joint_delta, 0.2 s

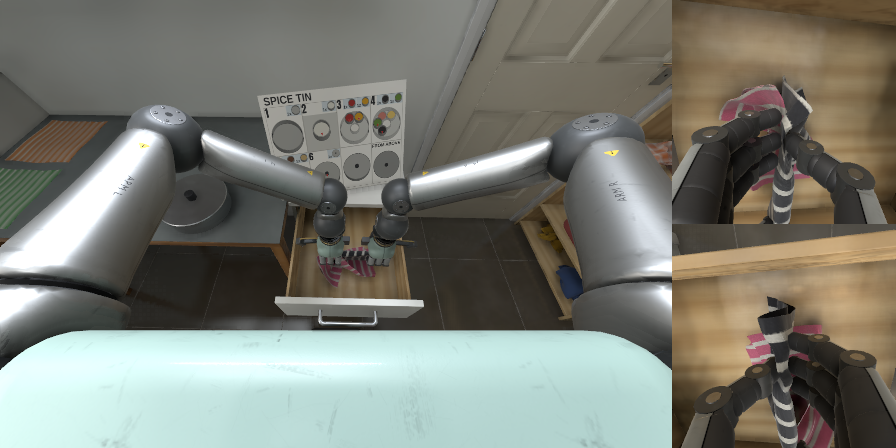R joints 88 28 -121 114 -60 -21 -6, 426 -129 697, 11 0 -99, -99 3 -11, 0, tips 0 -9 144, 23 12 147, 0 9 146, -23 12 147. L joints 87 9 -119 103 -62 -15 2, 428 15 697, 10 0 -100, 99 -3 10, 1, tips 0 9 144, 23 -11 147, 0 -9 146, -23 -11 146. Torso joints 660. Base. Head 0 58. Camera 124 -1 1372, 53 0 -85, 0 -100 0

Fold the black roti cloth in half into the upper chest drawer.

R510513502492502505480499t500503499i500500500m500493498r500499500 L505490507474497514487499t500497499i500500500m500507497r500500500 B500500500 E501500
